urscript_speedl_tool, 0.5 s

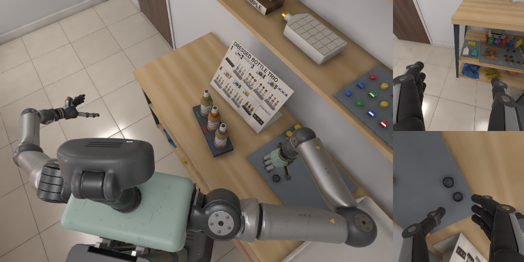R 329 1021 315, -1 100 2, -99 0 -13, 51, tips 0 -35 145, 23 33 147, 0 33 147, -23 34 147. L -652 1136 707, 58 56 59, 68 6 -73, 126, tips 0 76 145, 23 -74 146, 0 -73 147, -23 -74 147. Base. Camera 1155, -2 90 43, 100 3 0

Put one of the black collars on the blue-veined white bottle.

speedl(in_tool([0.059, -0.038, 0.117, -0.01, 0.03, -0.26]), a=5) # right
rq_move(151) # right
set_thumb([0.000, 0.000, 0.000]) # right
set_index([0.000, 0.000, 0.000]) # right
set_middle([0.000, 0.000, 0.000]) # right
set_ring([0.000, 0.000, 0.000]) # right
speedl(in_tool([0.000, 0.000, 0.000, 0.00, 0.00, 0.00]), a=5) # left
rq_move(0) # left
set_thumb([0.000, 0.000, 0.000]) # left
set_index([0.000, 0.000, 0.000]) # left
set_middle([0.000, 0.000, 0.000]) # left
set_ring([0.000, 0.000, 0.000]) # left
set_base([0.000, 0.000, 0.000])
